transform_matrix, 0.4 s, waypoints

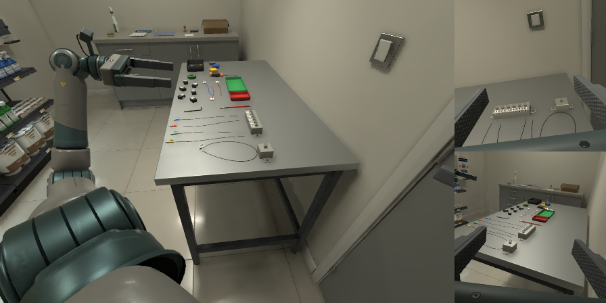R 565 -67 263, 31 94 -9, 95 -32 -6, 128. L 424 608 292, 80 -58 -15, -59 -80 -3, 128. Camera 115 61 489, 55 53 -64, 69 -72 0
right matrix: 0.085 0.946 0.314 0.565 0.071 -0.320 0.945 -0.067 0.994 -0.058 -0.094 0.263; gripper: 0.128
left matrix: 0.101 -0.595 0.798 0.424 -0.110 -0.804 -0.585 0.608 0.989 -0.029 -0.147 0.292; gripper: 0.128

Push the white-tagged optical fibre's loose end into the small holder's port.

left matrix: 0.210 -0.566 0.797 0.424 0.045 -0.809 -0.586 0.608 0.977 0.159 -0.144 0.292
